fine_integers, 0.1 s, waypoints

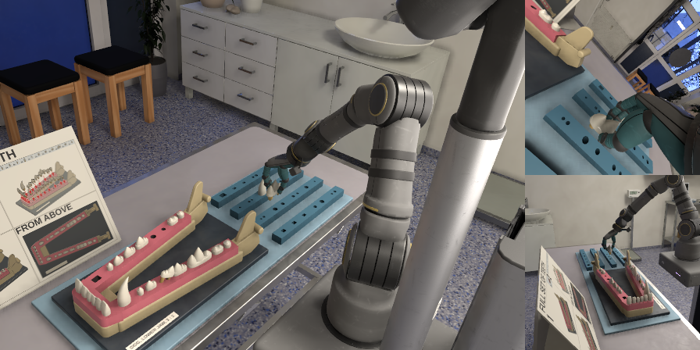R 441 -219 907, 0 -1 -100, 100 1 0, 17, tips 12 24 104, 20 54 105, 6 54 105. Base. Camera -155 629 1608, 51 -67 -54, -77 -63 7
44131,-21850,90707,22129,22246,-56,1735,1245,2370,10431,1974,5350,10534,561,5380,10515,0,0,0

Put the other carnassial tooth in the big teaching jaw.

47699,-12607,95182,22056,22416,-106,233,1278,3319,10182,1892,4798,10375,537,4934,10351,-70,15,8
